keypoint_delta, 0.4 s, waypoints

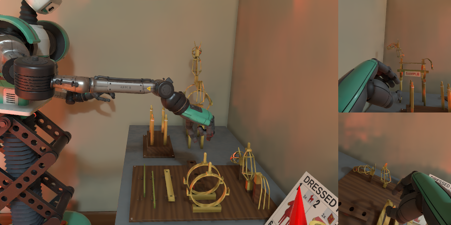R 116 319 880, 15 96 24, 99 -16 3, 15, tips 15 25 124, 16 68 126, 6 43 74, -10 40 66, -22 39 60. L -291 328 1461, 83 35 -43, -53 73 -43, 13, tips 15 -33 124, 21 -61 125, 4 -61 125, -12 -62 122, -28 -63 109. Base. Camera 524, 1 26 97, 100 -4 0

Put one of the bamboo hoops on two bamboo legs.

R511512478504498502496500501t500500500i500500500m500501500r500500500l500500500 L500500500498503499502497503t500500500i500500500m500500499r500501500
